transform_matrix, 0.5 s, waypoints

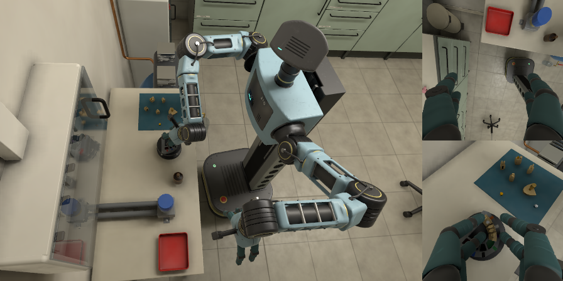R 447 -28 85, 30 -48 -83, -84 -54 0, 24, tips 19 -20 131, 19 20 131, -19 20 131, -19 -20 131. L 342 456 339, 0 0 -100, 0 -100 0, 112, tips 19 66 131, 19 -66 131, -19 -66 131, -19 66 131. Base. Camera 536 536 1133, -21 -42 -88, -96 24 12
right matrix: 0.447 -0.842 0.302 0.447 -0.693 -0.539 -0.478 -0.028 0.565 0.005 -0.825 0.085; gripper: 0.024; thumb: 0.019 -0.020 0.131; index: 0.019 0.020 0.131; middle: -0.019 0.020 0.131; ring: -0.019 -0.020 0.131
left matrix: 1.000 0.000 -0.002 0.342 0.000 -1.000 -0.002 0.456 -0.002 0.002 -1.000 0.339; gripper: 0.112; thumb: 0.019 0.066 0.131; index: 0.019 -0.066 0.131; middle: -0.019 -0.066 0.131; ring: -0.019 0.066 0.131
base: 0.000 0.000 0.000

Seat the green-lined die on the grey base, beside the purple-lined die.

right matrix: 0.442 -0.845 0.301 0.447 -0.704 -0.535 -0.468 -0.030 0.556 -0.005 -0.831 0.104; gripper: 0.026; thumb: 0.019 -0.021 0.131; index: 0.019 0.021 0.131
left matrix: 1.000 0.000 -0.001 0.342 0.000 -1.000 -0.001 0.456 -0.001 0.001 -1.000 0.338
